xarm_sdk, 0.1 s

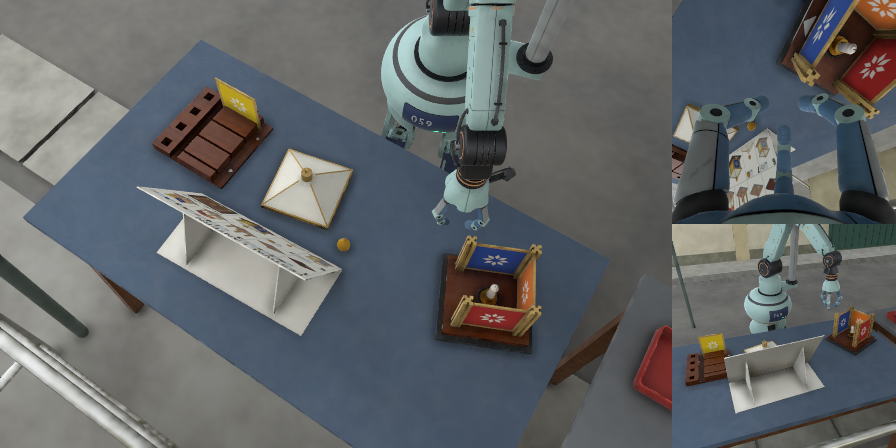R 415 128 239, 4 2 -100, 99 13 4, 40, tips 0 -28 147, 24 14 147, -24 14 147. Base. Camera 1073 67 1404, -43 -14 -89, -31 95 0
arm.set_servo_cartesian([415.1, 127.7, 238.7, 177.8, -0.9, 97.8])
arm.set_gripper_position(237)
arm.move_thumb(0.0, -28.0, 146.7)
arm.move_index(23.7, 13.8, 146.6)
arm.move_middle(-24.1, 14.0, 146.6)
base.move(0.0, 0.0, 0.0)

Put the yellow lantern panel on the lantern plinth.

arm.set_servo_cartesian([407.6, 63.1, 240.8, 172.7, -0.2, 95.3])
arm.set_gripper_position(235)
arm.move_thumb(0.0, -27.2, 146.7)
arm.move_index(23.9, 13.7, 146.5)
arm.move_middle(-24.2, 14.1, 146.5)
base.move(-0.1, -0.1, 0.0)
